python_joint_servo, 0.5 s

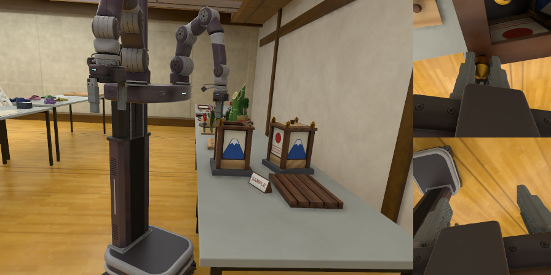R joints 60 28 1 118 0 33 -60, 239 -500 349, 0 0 -100, 0 -100 0, 94. L joints -9 9 41 117 -1 13 17, 322 148 271, 1 0 -100, 13 -99 0, 21. Torso joints 874. Base. Camera 846 -1058 443, -43 88 -22, 89 45 5
right.servo_j([1.050, 0.485, 0.015, 2.063, -0.001, 0.580, -1.049])
right.gripper.move(0.094)
left.servo_j([-0.153, 0.149, 0.724, 2.042, -0.015, 0.220, 0.295])
left.gripper.move(0.021)
torso.move(0.874)
base.move(0.000, 0.000, 0.000)

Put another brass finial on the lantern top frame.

left.servo_j([-0.156, 0.161, 0.732, 2.035, -0.017, 0.206, 0.300])
left.gripper.move(0.000)
